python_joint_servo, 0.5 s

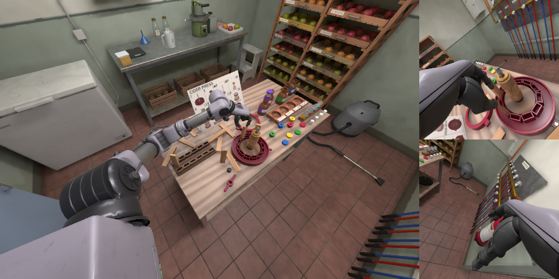R joints 32 93 125 89 -85 35, 423 -451 501, 0 0 -100, 100 0 0, 96, tips 15 -12 123, 26 105 124, 5 106 125, -16 106 122, -40 102 103. L joints 16 47 101 57 -64 -5, 570 458 216, 19 -10 -98, -95 23 -21, 13, tips 15 -27 125, 22 -66 126, 5 -43 74, -11 -40 66, -27 -37 59. Torso joints 785. Base. Head 65 54. Camera 190 66 789, 24 53 -81, 91 -42 0
right.servo_j([0.561, 1.616, 2.180, 1.560, -1.475, 0.612])
right.gripper.move(0.096)
right.move_thumb(0.015, -0.012, 0.123)
right.move_index(0.026, 0.105, 0.124)
right.move_middle(0.005, 0.106, 0.125)
right.move_ring(-0.016, 0.106, 0.122)
right.move_little(-0.040, 0.102, 0.103)
left.servo_j([0.273, 0.822, 1.755, 0.997, -1.113, -0.087])
left.gripper.move(0.013)
left.move_thumb(0.015, -0.027, 0.125)
left.move_index(0.022, -0.066, 0.126)
left.move_middle(0.005, -0.043, 0.074)
left.move_ring(-0.011, -0.040, 0.066)
left.move_little(-0.027, -0.037, 0.059)
torso.move(0.785)
base.move(0.000, 0.000, 0.000)
head.move(1.142, 0.946)

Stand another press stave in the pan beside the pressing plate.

right.servo_j([0.561, 1.615, 2.181, 1.559, -1.476, 0.612])
left.servo_j([0.068, 0.868, 1.962, 0.715, -1.048, 0.514])
left.move_middle(0.005, -0.044, 0.073)
left.move_little(-0.027, -0.038, 0.059)
